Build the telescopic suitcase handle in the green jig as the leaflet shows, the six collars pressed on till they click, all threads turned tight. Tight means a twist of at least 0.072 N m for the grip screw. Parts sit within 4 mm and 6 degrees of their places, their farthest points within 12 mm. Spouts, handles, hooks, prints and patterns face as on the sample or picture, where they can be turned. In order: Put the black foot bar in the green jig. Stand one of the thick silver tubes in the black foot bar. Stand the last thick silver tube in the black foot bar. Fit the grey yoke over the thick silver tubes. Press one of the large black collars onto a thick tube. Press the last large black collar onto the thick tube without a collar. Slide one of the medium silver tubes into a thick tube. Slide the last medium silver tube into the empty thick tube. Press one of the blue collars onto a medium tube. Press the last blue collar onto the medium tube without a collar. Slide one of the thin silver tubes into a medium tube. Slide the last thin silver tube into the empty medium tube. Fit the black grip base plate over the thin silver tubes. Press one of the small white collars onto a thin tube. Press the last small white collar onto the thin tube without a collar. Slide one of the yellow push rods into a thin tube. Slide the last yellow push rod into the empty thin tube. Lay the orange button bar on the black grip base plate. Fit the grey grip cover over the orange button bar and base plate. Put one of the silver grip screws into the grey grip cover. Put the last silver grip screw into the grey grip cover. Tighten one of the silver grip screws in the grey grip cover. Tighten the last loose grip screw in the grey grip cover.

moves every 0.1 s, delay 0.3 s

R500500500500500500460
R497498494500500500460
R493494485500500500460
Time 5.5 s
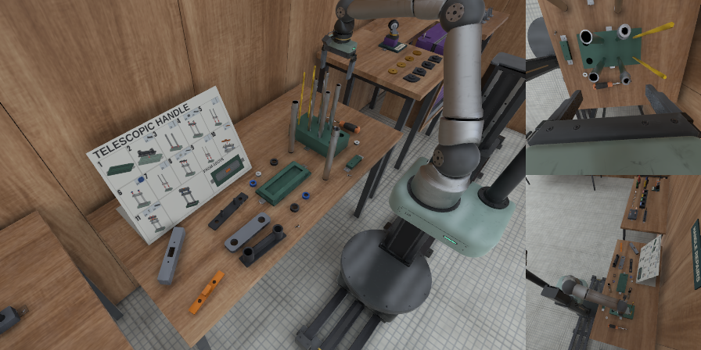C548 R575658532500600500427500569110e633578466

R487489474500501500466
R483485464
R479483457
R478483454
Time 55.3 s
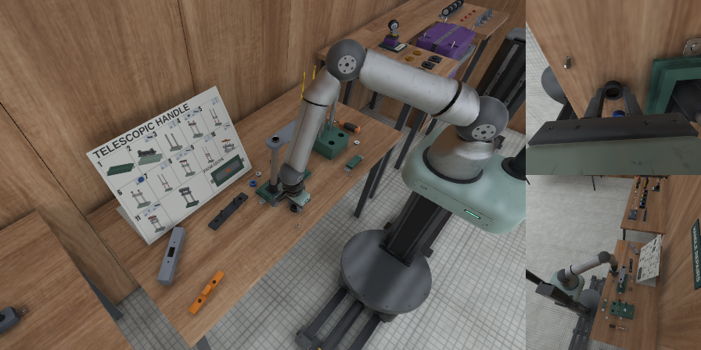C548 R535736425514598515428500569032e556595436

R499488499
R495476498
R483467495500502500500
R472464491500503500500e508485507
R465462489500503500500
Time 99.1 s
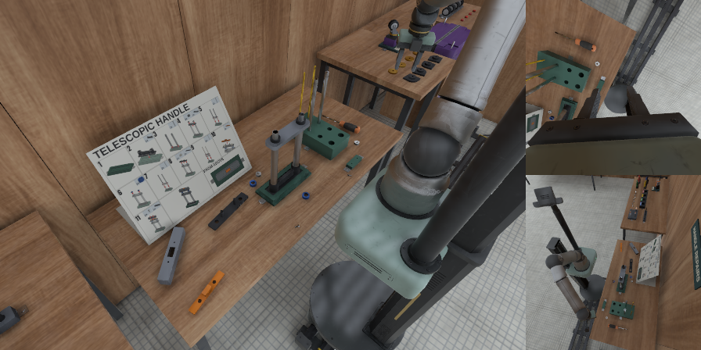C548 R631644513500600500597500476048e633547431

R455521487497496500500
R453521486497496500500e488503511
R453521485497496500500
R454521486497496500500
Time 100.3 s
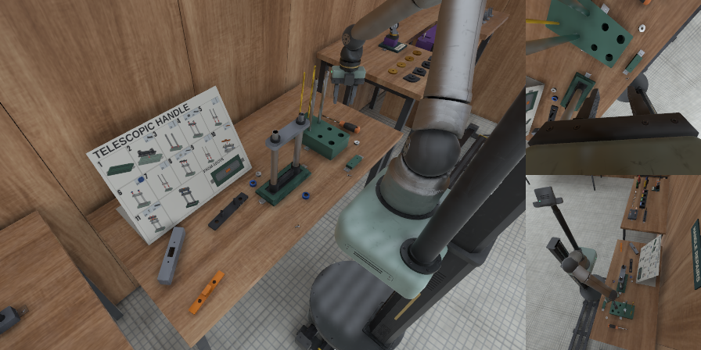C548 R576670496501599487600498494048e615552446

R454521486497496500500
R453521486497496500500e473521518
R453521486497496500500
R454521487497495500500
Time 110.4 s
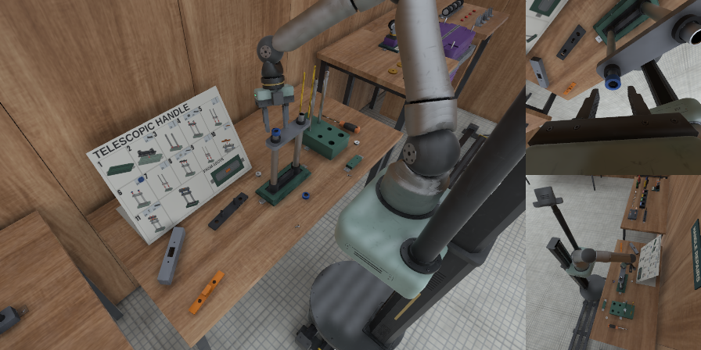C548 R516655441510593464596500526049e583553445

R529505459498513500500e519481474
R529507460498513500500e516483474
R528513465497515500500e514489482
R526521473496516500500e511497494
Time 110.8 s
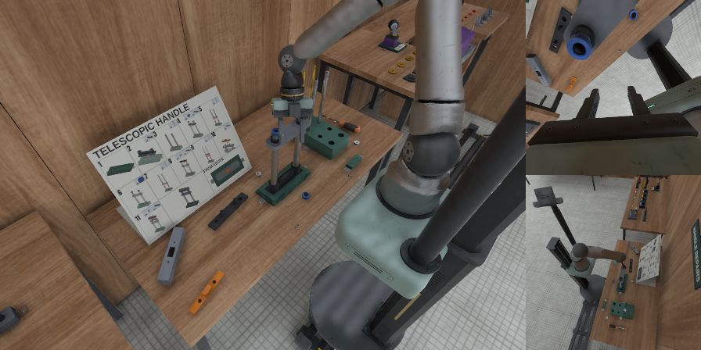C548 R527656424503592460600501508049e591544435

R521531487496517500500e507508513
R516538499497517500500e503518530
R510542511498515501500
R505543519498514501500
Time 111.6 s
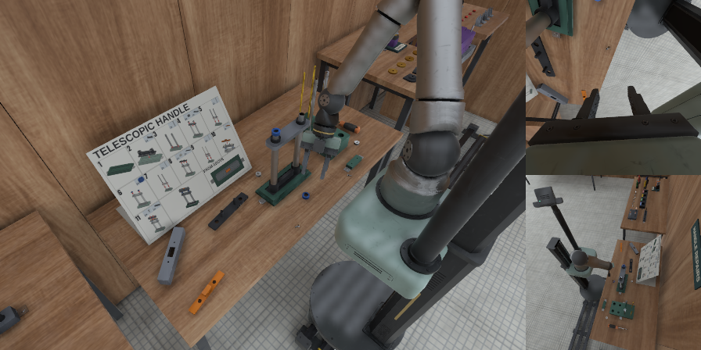C548 R543682416482588456593501463049e598549444

R502543526499512501500
R502543526499513501500
R501542524499512500500
R501539521499511500500
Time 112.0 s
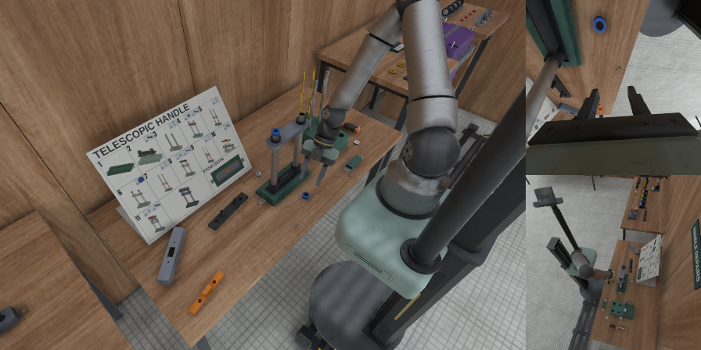C548 R544704428471586458583501444049e600572464

R501532514499507501500
R501523507500504501500
R500512503
hold
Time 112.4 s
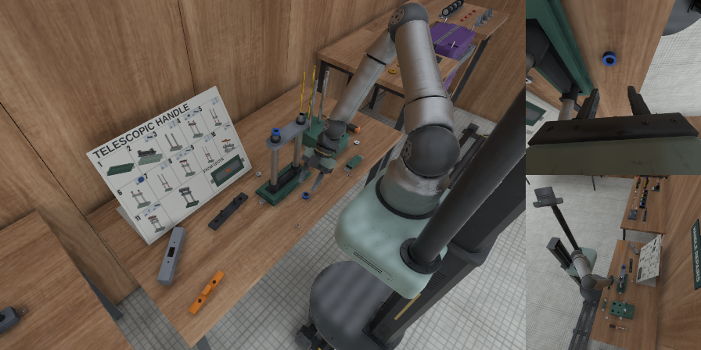C548 R544719437464585461574500432049e603587471

R500500500
hold
hold
R500507500
R500515500
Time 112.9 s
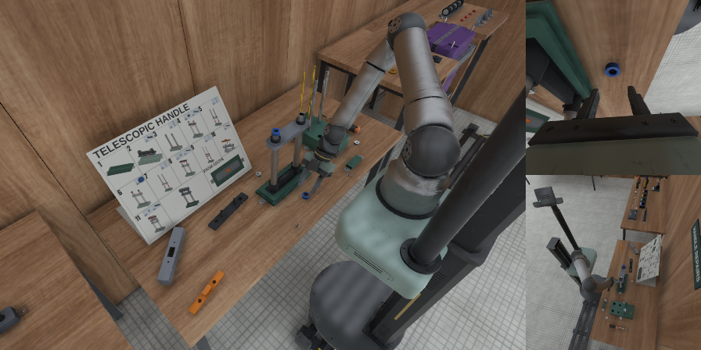C548 R544724438463585462572500431049e605594474

R500519500
R500519500
R500517500
R500513500
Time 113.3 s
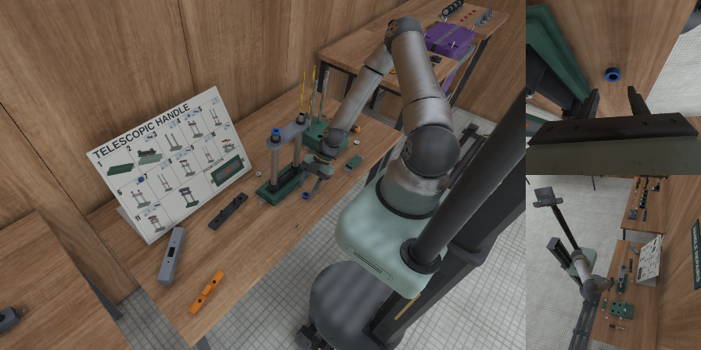C548 R544729438463585462572500431049e604599475

R500507500
R500503500
hold
hold
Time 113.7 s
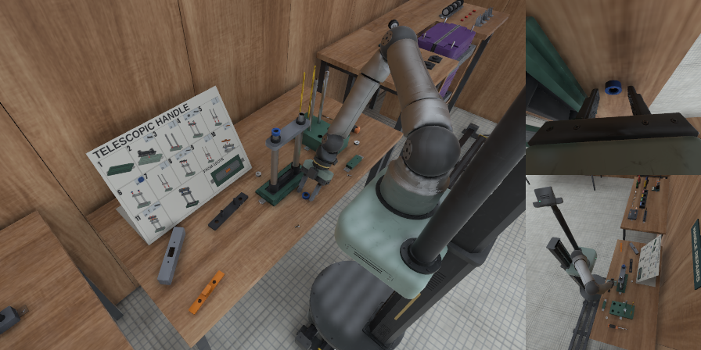C548 R544735438463585462572500431049e604604477

R500500500500500499460
R500500500500500499460
R500500500500500500460
hold
hold
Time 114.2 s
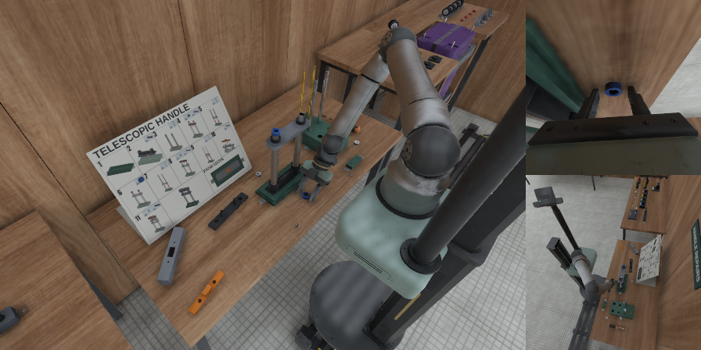C548 R544735438463585462572500431040e603604477

hold
R501489500
R503477502
R511468508
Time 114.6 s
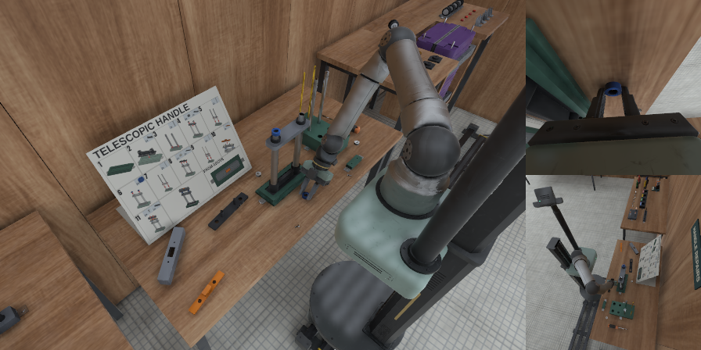C548 R544735438463585462572500431027e603604477

R519463514
R524460518e533461483
R525459520
R522458521
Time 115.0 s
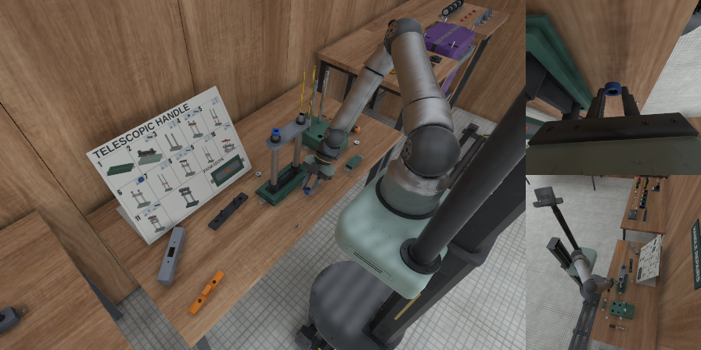C548 R546727439464585462572500431027e606595474

R517456521
R511454521
R505453521
R500452521
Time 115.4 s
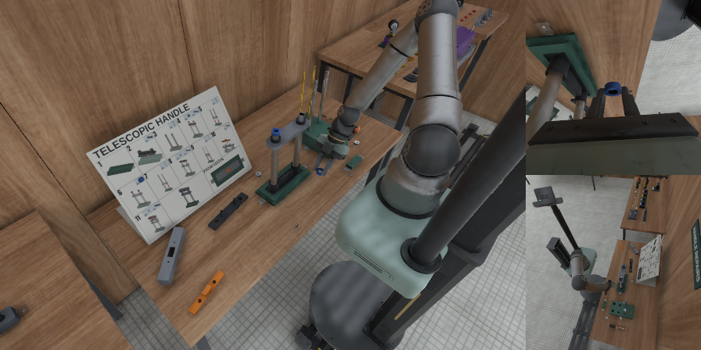C548 R557708448463585462572500431027e619578466

R495452521e501473475
R489452520e498477477
R484453519
R478455518
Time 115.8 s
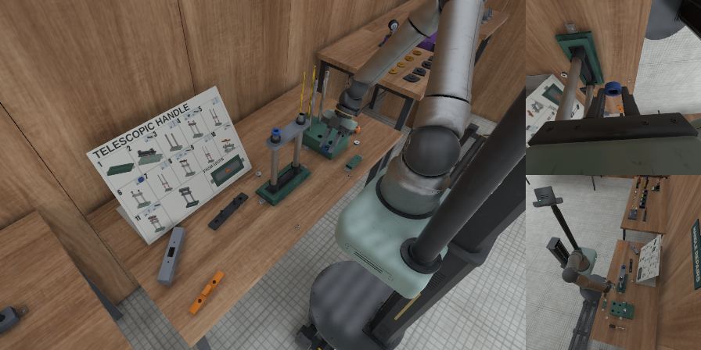C548 R560688457464585462572500431027e623562453

R474457516
R471460515
R471464513
R477477510
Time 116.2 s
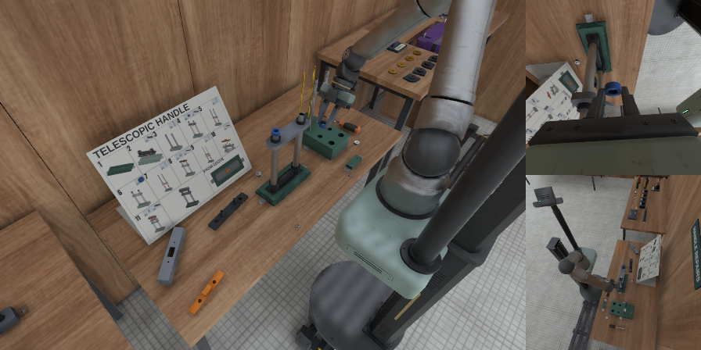C548 R554667465464585462572500431027e620552444

R485491506e496502504
R493498503
hold
hold
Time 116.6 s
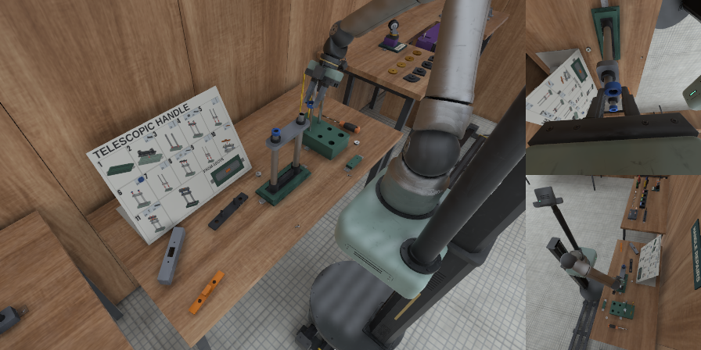C548 R542652471464585462572500431027e613548440

R500501500
hold
hold
R496503496
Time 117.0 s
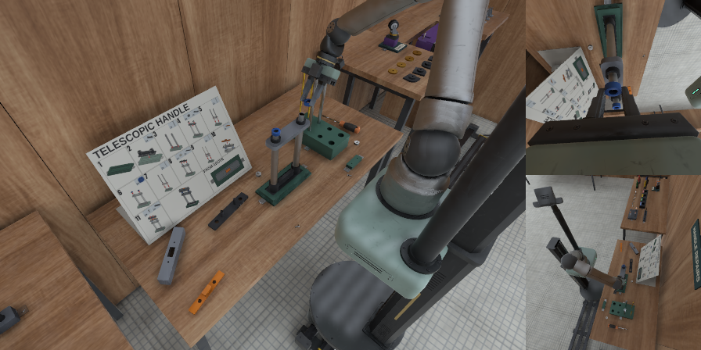C548 R541652471463585462572500431027e613549442

R491507491
R488509488
R489509489
R493509492
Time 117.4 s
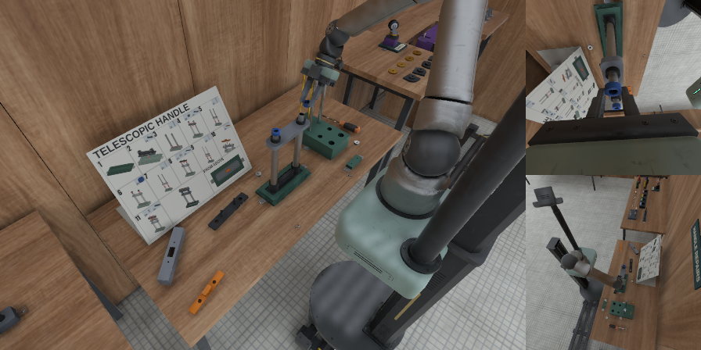C548 R539653470463585462572500431027e613549442

R497509497
R500508499
R500507500
hold
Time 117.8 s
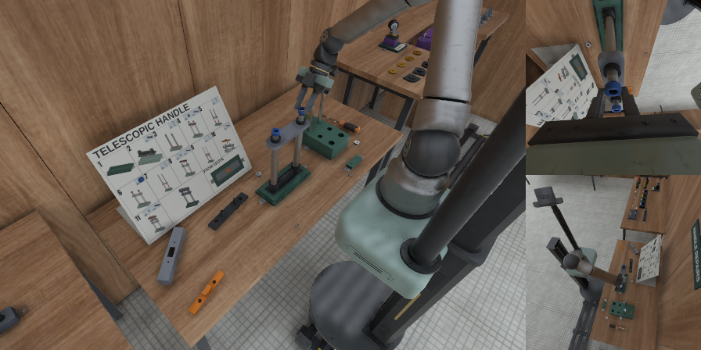C548 R535657466463585462572500431027e610549443

hold
hold
R500503500
R500506500
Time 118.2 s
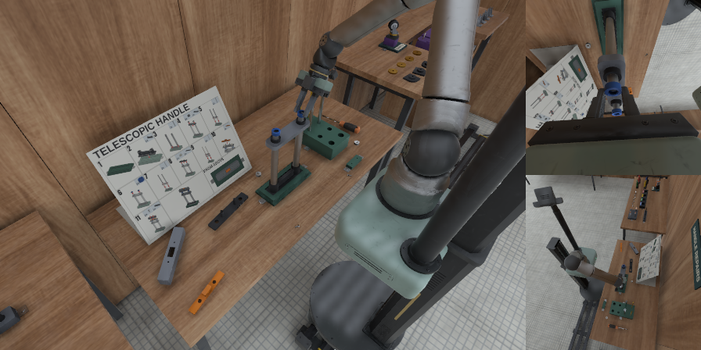C548 R535659466463585462572500431027e610551445

R500507500
R500509500
R500512500
R501513500
hold
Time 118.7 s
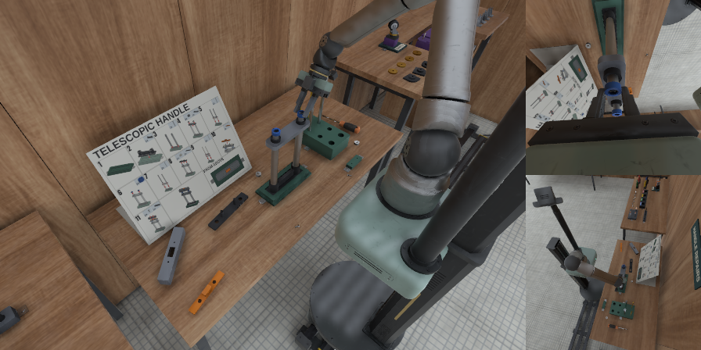C548 R535660466463585462572500431027e610551445

hold
R499503499
R499498499
R500497499
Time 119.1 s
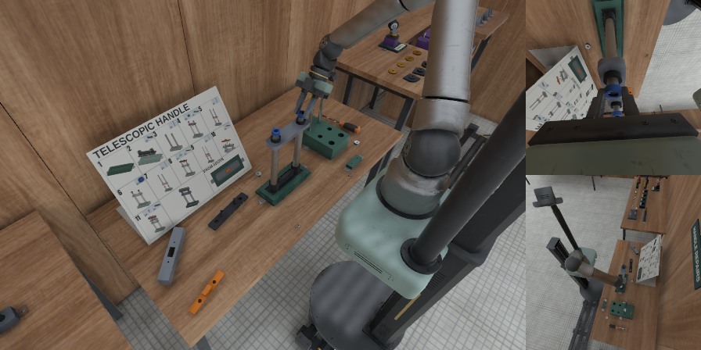C548 R536661466463584461572500431027e610552446

R500497500
hold
hold
R500500500500500500510
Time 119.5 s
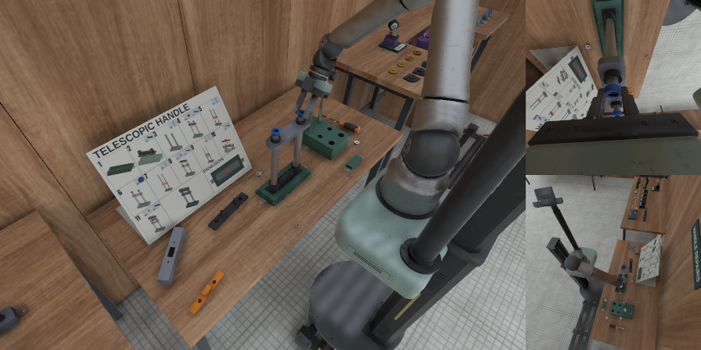C548 R535660466463585462572500431027e610551445

R500500500500500500509
hold
hold
hold
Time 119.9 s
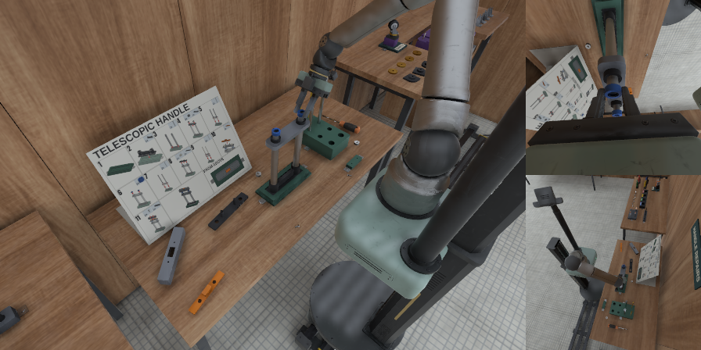C548 R535660466463585462572500431037e610551445

hold
R501491500e503497496
R502482503501500499500e503492490
R507481518504500496500
R511486534507500493500
R515490544509500491500
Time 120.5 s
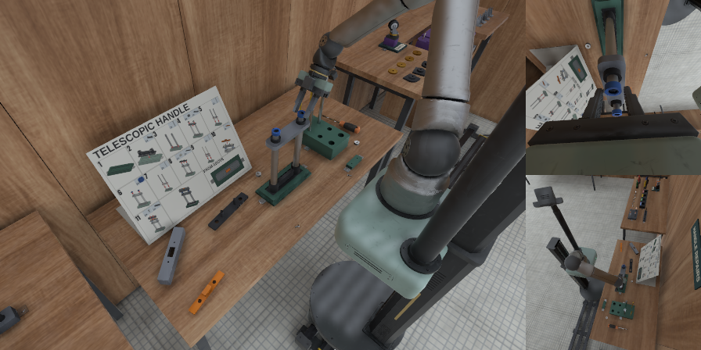C548 R535659466463585462572500431036e610550444

R517491547510500490500
R518492548511500490500
R518493549511500490500e491504506
R518493548511500489500e491507508
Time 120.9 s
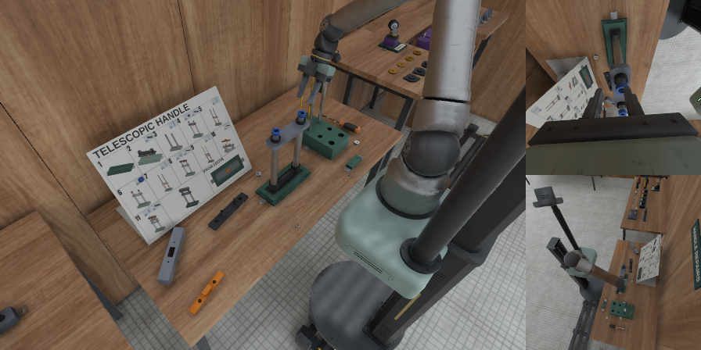C548 R540652479472591470572500431036e607548441

R518492548511500489500e490507509
R517492546510500490500
R515494542510500491500
R510503530507500494500
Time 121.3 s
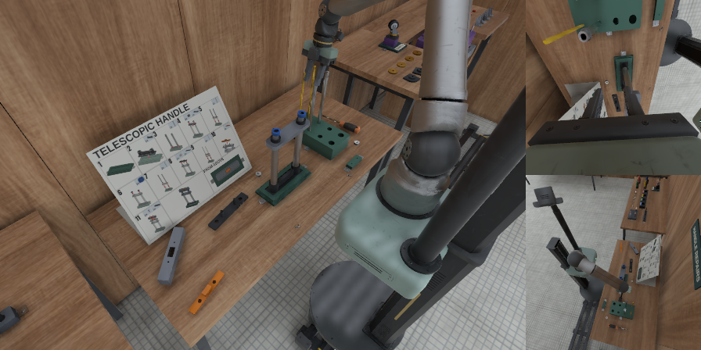C548 R549648503488598487572500431036e602550444

R505509516504499497500
R503508507
R501503501501500499500
R500501499
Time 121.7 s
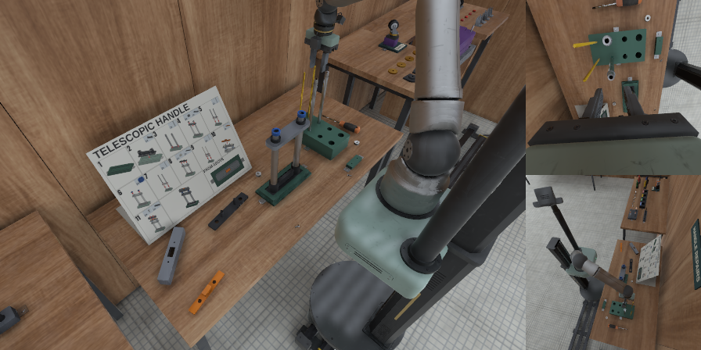C548 R554646517499600498572500431036e599553448

hold
hold
hold
R500509500
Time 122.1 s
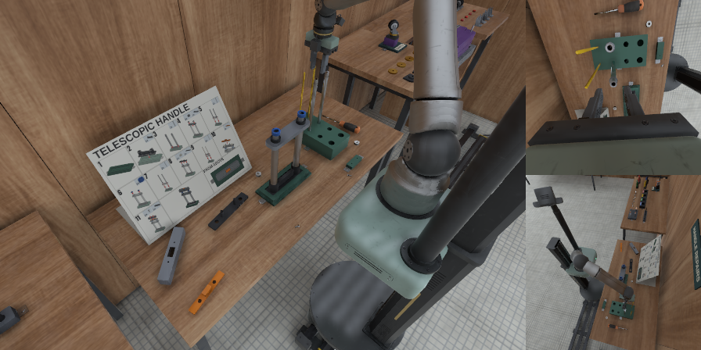C548 R555649519500600500572500431036e598554449

R500519500
R500523500
R500520500
R500517500
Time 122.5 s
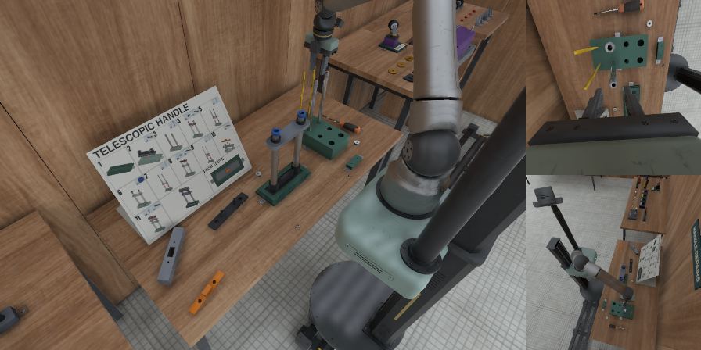C548 R555651519500600500572500431036e598554449

R500515500
R500509500
R500503500
hold
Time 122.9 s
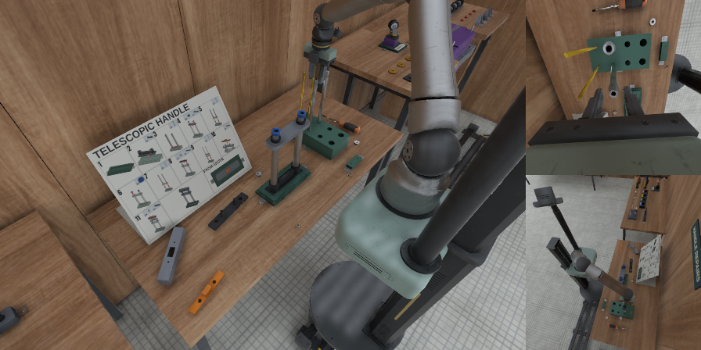C548 R555660519500600500572500431036e597557452

hold
R500500500500500500464
hold
hold
hold
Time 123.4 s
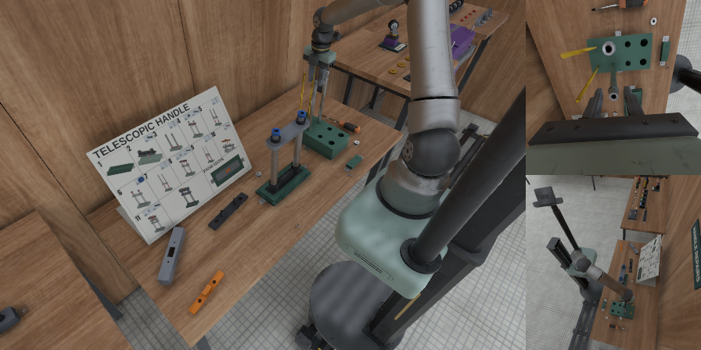C548 R555661519500600500572500431036e597558453

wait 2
R500490500
R500479500e505494494
R500471500
R501468500
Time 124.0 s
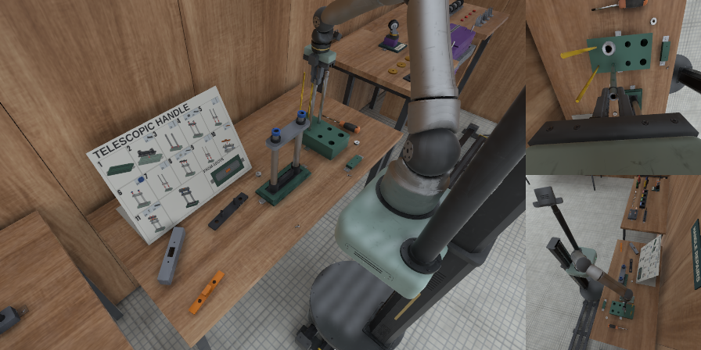C548 R555661519500600500572500431014e597558453

R500466500
R499465499
R498464496
R496462491
